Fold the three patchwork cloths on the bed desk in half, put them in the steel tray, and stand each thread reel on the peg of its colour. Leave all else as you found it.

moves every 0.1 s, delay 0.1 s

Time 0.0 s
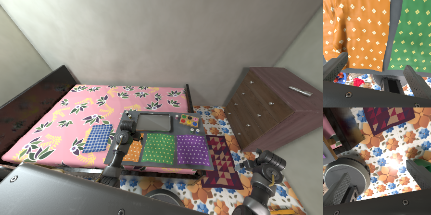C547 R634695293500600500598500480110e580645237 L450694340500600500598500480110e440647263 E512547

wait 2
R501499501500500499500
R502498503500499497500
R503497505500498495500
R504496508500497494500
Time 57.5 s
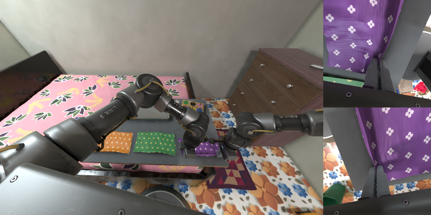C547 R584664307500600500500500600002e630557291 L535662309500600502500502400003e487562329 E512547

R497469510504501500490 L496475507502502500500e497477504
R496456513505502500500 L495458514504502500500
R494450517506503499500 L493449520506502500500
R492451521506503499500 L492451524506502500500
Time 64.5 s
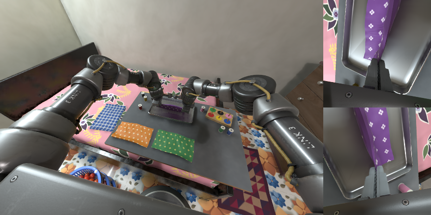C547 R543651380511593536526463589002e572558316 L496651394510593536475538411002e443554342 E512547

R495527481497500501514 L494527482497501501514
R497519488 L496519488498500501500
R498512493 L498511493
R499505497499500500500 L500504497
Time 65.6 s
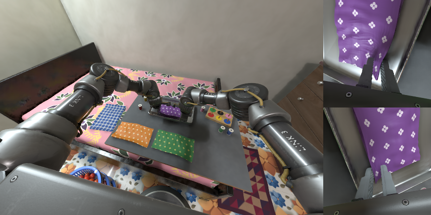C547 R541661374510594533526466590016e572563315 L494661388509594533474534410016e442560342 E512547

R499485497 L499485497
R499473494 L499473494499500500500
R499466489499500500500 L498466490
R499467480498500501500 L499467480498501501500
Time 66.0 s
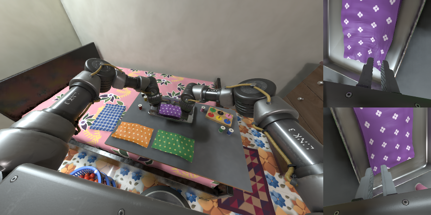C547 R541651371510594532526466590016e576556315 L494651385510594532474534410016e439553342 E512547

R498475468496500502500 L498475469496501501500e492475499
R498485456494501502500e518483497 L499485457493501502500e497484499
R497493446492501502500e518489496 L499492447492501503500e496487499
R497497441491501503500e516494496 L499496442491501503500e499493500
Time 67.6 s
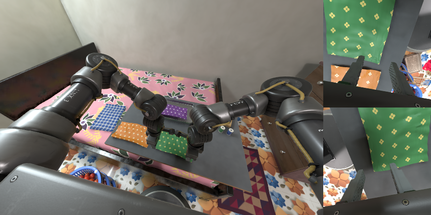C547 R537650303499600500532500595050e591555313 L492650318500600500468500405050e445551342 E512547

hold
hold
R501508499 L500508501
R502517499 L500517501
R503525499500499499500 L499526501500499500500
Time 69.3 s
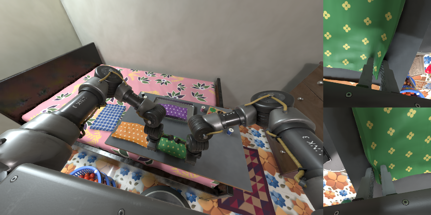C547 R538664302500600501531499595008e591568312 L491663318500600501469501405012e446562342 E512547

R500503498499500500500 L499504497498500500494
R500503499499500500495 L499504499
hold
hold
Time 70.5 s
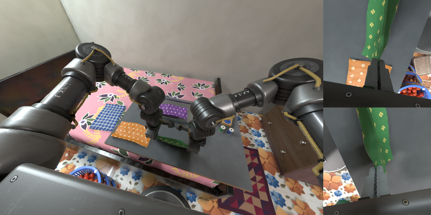C547 R539636313504599512531488594002e589538312 L493636329504599511468512406002e440539342 E512547

R505458539506500498500 L506458539506499498500e488465494
R505460541506499498500 L505460541506499498500
R506468544507499497500 L505467543507500498500
R506477547507500497500 L506477546507500498500
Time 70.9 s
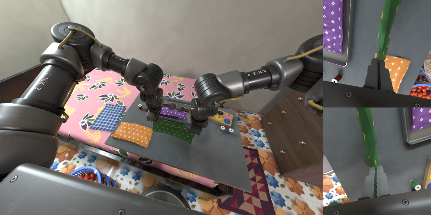C547 R541621330507598520530479593002e590526309 L494621346507598520469521407002e435527339 E512547

R507488552508500498500 L507489551508499498500
R508497557508499498500e493502502 L508497555509499497500e501503501
R508503558509499497500e489506505 L508503557509499497500e503507502
R507503559509499497500 L508503558509499497500e505510503
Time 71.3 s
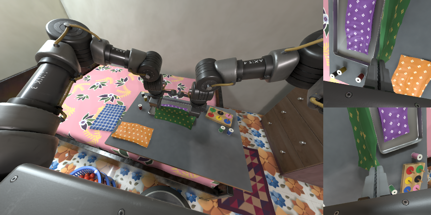C547 R544618353510595530529468590002e587526310 L497618368510595530471532410002e435528339 E512547

R507503559510499497500 L507504558509499497500e506512503
R507504558509499497500 L507504557509499497500
R508505557509499498500 L508505556509500497500
R507506556509499498500 L508505554509500497500
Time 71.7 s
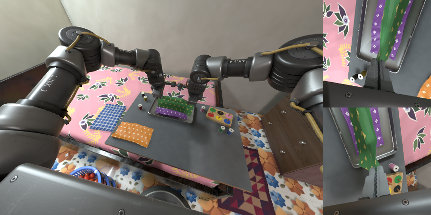C547 R547619377513590541526457586002e581532313 L500619392513590541473543414002e439534340 E512547

R507509552507499498500 L507509550507499498500
R506513546505500498500 L506513545505499499500
R505517540503500499500 L505517539
R504520535 L505519534
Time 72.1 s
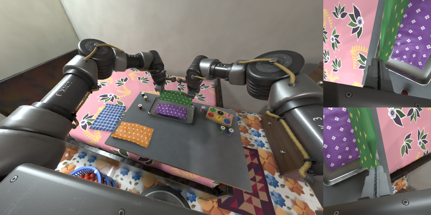C547 R550623397514587547525451584002e570542316 L502624411514587547475549416002e448542341 E512547

R503518527 L505517526
R502513519 L504513518
R500507511501499500500 L502507509
L501502503
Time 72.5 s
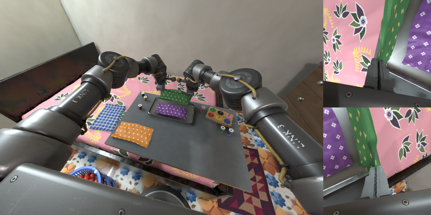C547 R551629406514587547524451584002e559553316 L503629420514587547475549417002e457550340 E512547

R500500500501500500500 L500501500501499499500
hold
L500500500
hold
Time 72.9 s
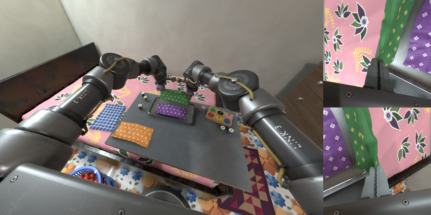C547 R551629406514587548524450583002e559553316 L503629420514587548476550417002e456550341 E512547

hold
hold
hold
hold
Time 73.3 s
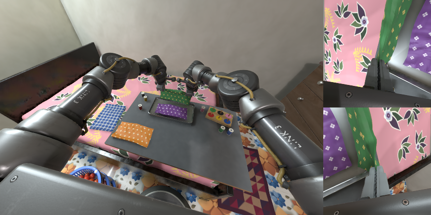C547 R551629406514587548524450583002e559553316 L503629420514587548476550417002e456550341 E512547

hold
hold
R500500500
hold
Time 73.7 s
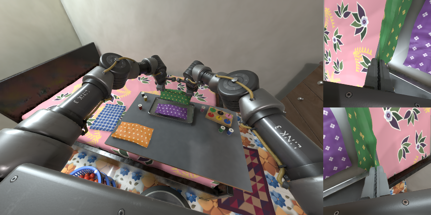C547 R551629406514587548524450583002e559553316 L503629420514587548476550417002e456550341 E512547

hold
hold
hold
hold
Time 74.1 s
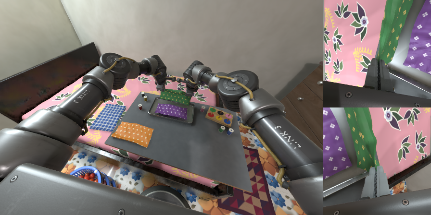C547 R551629406514587548524450583002e559553316 L503629420514587548476550417002e456550341 E512547

hold
hold
R498503496 L498503495
R496508490 L496508489500500501500
R494514480499500500500 L493513480499500501500
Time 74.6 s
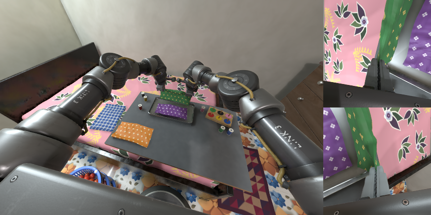C547 R550630405514587548524450583002e562552316 L503630419514587548476550417002e454550341 E512547

R491519473497500501500 L491518472497500501500
R490522469497500501500 L490522468497500501500
R490524467497500501500 L490524467497500501500
R490527468496500501500 L490527468497500501500e487503502
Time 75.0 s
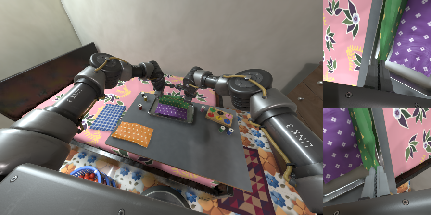C547 R547638394513588545525453585002e570553316 L499638407513588545475547415002e445552342 E512547

R491529469496500501500 L490529470496500501500
R492531472497500501500 L492530472
R493532475498499501500 L492532475497500501500
R493528480498499501500 L494528481
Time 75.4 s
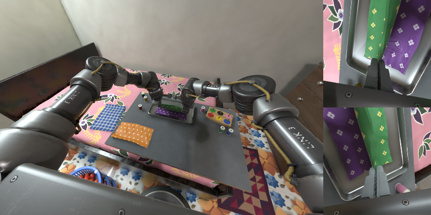C547 R543652381512591541525458587002e573559316 L496651395512590541475543413002e440557343 E512547

R496522486498500500514 L496522486498500500514
R498513492 L498513491
R499506496 L499506496
L499501499
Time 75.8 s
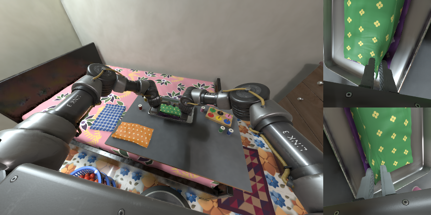C547 R542660376512591539525459588016e573564315 L494659390511591539475541412016e439561342 E512547

R500500499
hold
L500500500
hold
hold
R500500500
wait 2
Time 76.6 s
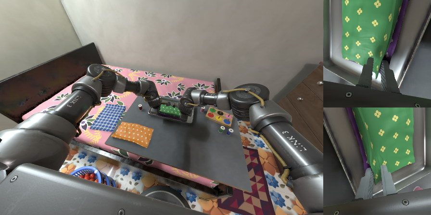C547 R542660376512591539525459588016e573564315 L494660390511591539475541412016e439561342 E512547

R499493498 L500493498
R499486496 L499485496
R497475493 L497475494500501501500e494478502
R494469488498501501500 L495469490499501501500e492473501
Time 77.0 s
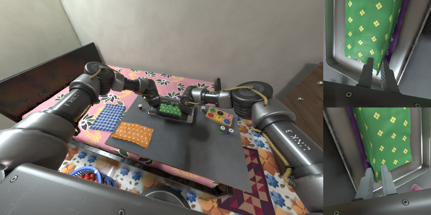C547 R541654374512591539525459588016e575559315 L494653388511591539474540412016e438556342 E512547

R487470480496503502500 L490470484496503502500
R480477470493506503500 L485477477493505503500
R472488459490508504500 L479488470490507505500
R468492455489508505505e489495501 L476493467489508505504e491492500
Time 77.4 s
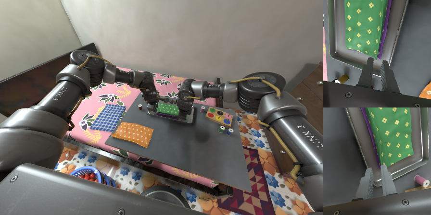C547 R533644363510595530533468589016e574553316 L488644379509595530467532411016e431547342 E512547

R466497451488509506500e485492501 L475497464488509505500e481488497
R466499451489509505519e483492501 L475499464488509505519e483490497
R466503450488509505500e481494501 L474502463488509505500e485494497
R466505451488509505517e483499501 L475505465489509505518
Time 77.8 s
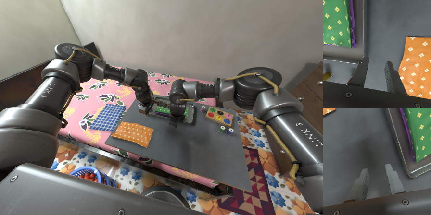C547 R519643342505599514547485587035e568550316 L477643364505599513453514413035e423542341 E512547

R471507457489508505500e487507500 L477507469490508505500e493499498
R475507465491506504500 L482507474491507504500e494502499
R485505477494504503500 L489504484494504503500
R492502488 L495502492
